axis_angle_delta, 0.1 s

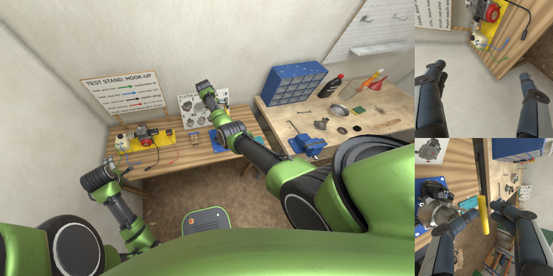R 725 -265 1147, 1 -81 -58, 1 -58 81, 21, tips 0 -19 145, 12 19 146, -12 19 146. L 425 385 1148, 69 33 -65, -58 -28 -76, 126, tips 0 75 145, 12 -74 147, -12 -74 147. Base. Head -12 58. Camera 102 -14 1833, 52 -11 -85, -21 -98 0

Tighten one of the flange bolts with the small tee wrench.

right position: -0.1 0.8 2.4; rotation: 0.00 0.01 1.00 5.0; gripper: 2.2; thumb: 0.0 0.0 0.0; index: 0.0 -0.1 0.0; middle: 0.0 0.0 0.0
left position: 0.0 0.0 0.0
base: 0.0 0.0 0.0
